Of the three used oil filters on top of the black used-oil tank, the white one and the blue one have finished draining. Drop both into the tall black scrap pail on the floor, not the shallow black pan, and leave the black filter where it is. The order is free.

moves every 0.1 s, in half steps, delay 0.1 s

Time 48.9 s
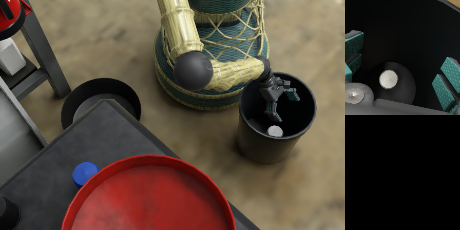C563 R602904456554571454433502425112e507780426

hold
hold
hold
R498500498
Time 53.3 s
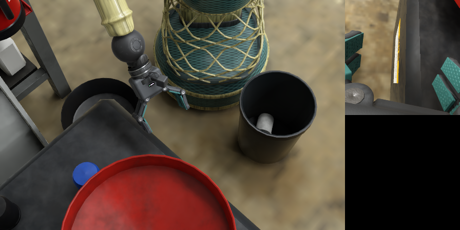C563 R483775383539574444417501444112e429654500

R411458453500504502500
R409460453
R407464452
R405466452500504502500e491508495
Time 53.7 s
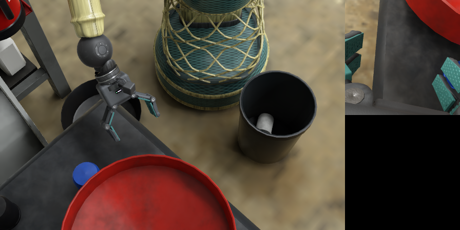C563 R463766373537574444417501445112e429653501

R405468452e487510492
R407472452e484514484
R407478452500502500500e483518480
R414486457
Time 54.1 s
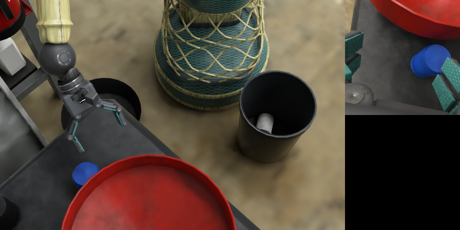C563 R442760363536574444416501446112e426656498

R429492463
R447500469
R469508476
R484508488
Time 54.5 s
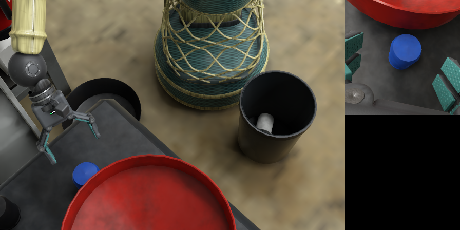C563 R430760356536574444416501446112e422661493

hold
hold
hold
hold
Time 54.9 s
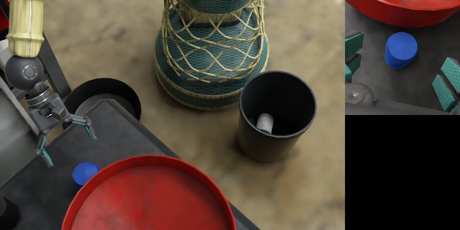C563 R429761355536574443415501447112e422661493

hold
R502498500
R504498499
hold
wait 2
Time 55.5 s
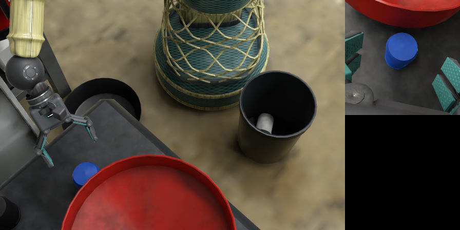C563 R430761355536574443415500447112e422661493

R505514495
R509532489500502502500
R513552478503504504500
R517562474504504503500
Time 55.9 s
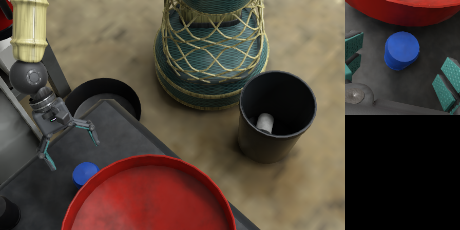C563 R431767353534575444415500448112e423663488

R517564474
R515560476502502502500
R513552478
R514544480
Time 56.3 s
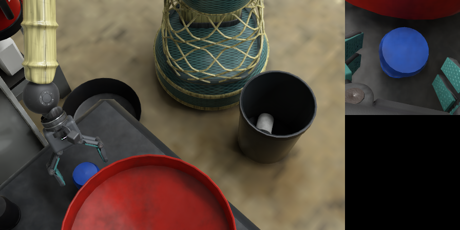C563 R434779348533577445414500449112e425668481

R510534485
R507524489
R505510495
hold
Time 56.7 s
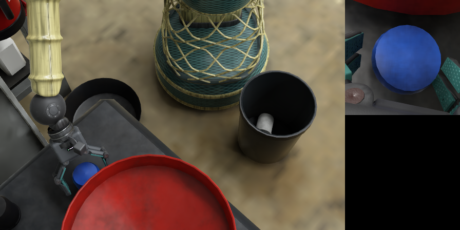C563 R436786344533577445414500449112e424673475

hold
R500500500500500500460
R500500500502500500460
R500500500500500500460
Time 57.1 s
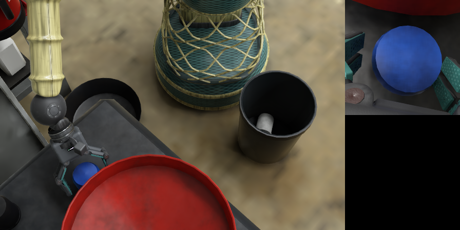C563 R436786344533577445414500449102e424673475

R502498502500500500460
R500500502500500500490
R502500500500500500490
R500498502500500500490
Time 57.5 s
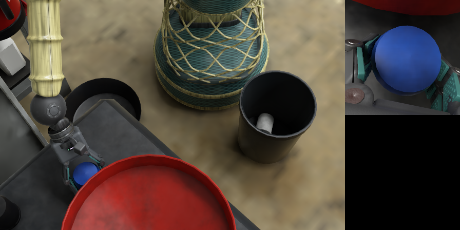C563 R436786345533577445414500449076e424672475

R495486507
R486472516
R483452524
R484442532e498466543
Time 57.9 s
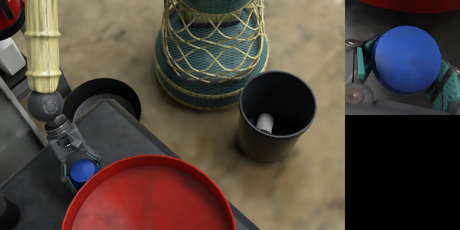C563 R433781348533577445414500449076e424669479

R488446534e502468542
R494458529e504474534
R500476516e505486520
R501490506
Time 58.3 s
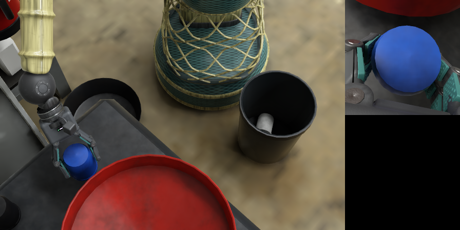C563 R432772353533577445414500449076e424664486

hold
hold
R506478517
R517462536500498500500
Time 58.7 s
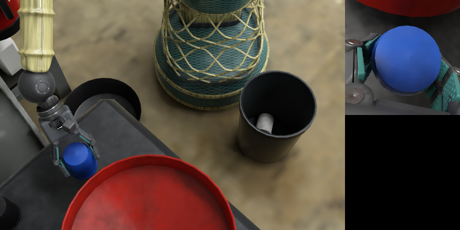C563 R432772354533577445414500449076e425663488

R540452555500496500500
R563460566500494500500
R581476566498492498500
R591490565498490498500
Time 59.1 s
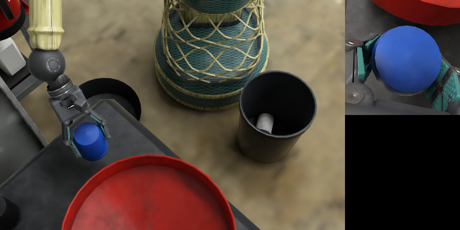C563 R444764367535576445416500446076e428655499

R594508558500488498500
R600516553500488498500
R598524552500490498500
R597528550500490498500e486502504
